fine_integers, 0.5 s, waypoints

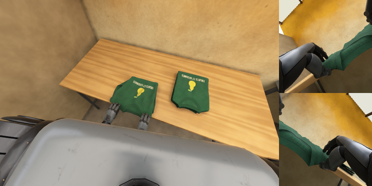R 288 -1 12, 81 -18 -56, 54 -12 83, 34, tips 17 20 124, 26 70 125, 6 70 125, -15 71 121. L 331 218 9, 81 -17 -56, -55 13 -83, 35, tips 17 -20 123, 26 -72 125, 6 -71 124, -15 -71 121. Base. Head 9 62. Camera 114 10 733, 46 7 -88, 16 -99 0
28805,-60,1218,17644,14207,7584,3399,1687,1975,12354,2563,7012,12471,560,7037,12480,-1470,7066,12096,33137,21834,905,-14693,18330,-9656,3458,1675,-2032,12324,2581,-7213,12485,560,-7066,12445,-1471,-7077,12100,0,0,0,1561,10826

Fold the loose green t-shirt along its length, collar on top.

28848,-70,1236,17645,14207,7584,1633,1692,2821,12359,2519,6046,12475,560,5953,12485,-1427,6094,12097,33140,21831,904,-14694,18330,-9656,1840,1677,-2694,12329,2432,-6089,12492,560,-6093,12449,-1428,-6105,12101,-19,0,-2,1561,10823
